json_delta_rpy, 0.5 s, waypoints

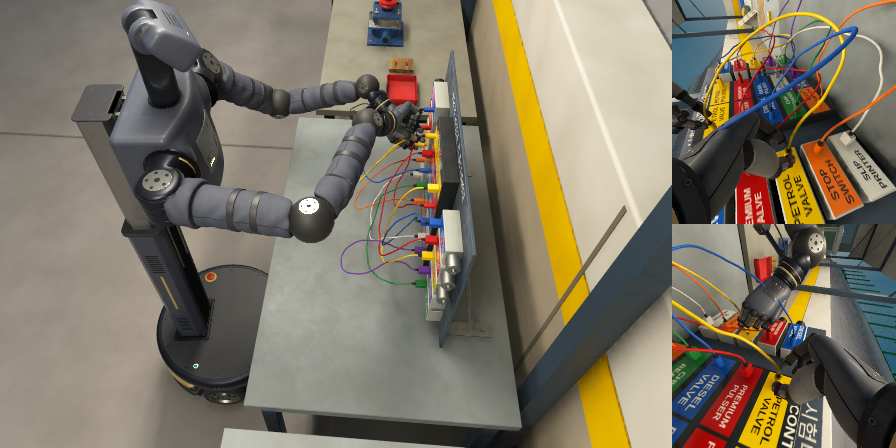R 668 77 343, 82 -1 -57, 1 100 0, 10, tips 15 29 125, 15 65 126, 6 43 74, -10 40 66, -21 39 59. L 681 191 204, 82 -6 -58, 7 100 0, 2, tips 16 -35 124, 16 -59 126, 6 -45 64, -10 -43 56, -22 -42 51. Base. Camera 435 -960 1260, 0 62 -78, 100 -1 0

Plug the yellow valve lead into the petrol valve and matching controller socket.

{"right": {"position": {"x": -0.1, "y": -0.1, "z": 0.1}, "thumb": {"thumb_x": 0.1, "thumb_y": 0.0, "thumb_z": 0.0}, "index": {"index_x": -0.1, "index_y": -0.5, "index_z": -0.1}, "middle": {"middle_x": -0.3, "middle_y": 0.3, "middle_z": -0.3}, "little": {"little_x": 0.0, "little_y": -0.7, "little_z": 0.0}}, "left": {"position": {"x": 3.6, "y": 1.0, "z": 1.6}, "rotation": {"roll": 0.0, "pitch": 0.1, "yaw": 0.1}, "grip": 0.00, "thumb": {"thumb_x": 0.5, "thumb_y": -10.5, "thumb_z": -3.0}, "index": {"index_x": 1.5, "index_y": 12.0, "index_z": -4.0}, "middle": {"middle_x": -0.1, "middle_y": 0.0, "middle_z": -0.4}, "ring": {"ring_x": -0.2, "ring_y": -0.3, "ring_z": 0.7}, "little": {"little_x": 0.3, "little_y": -0.1, "little_z": 0.0}}}
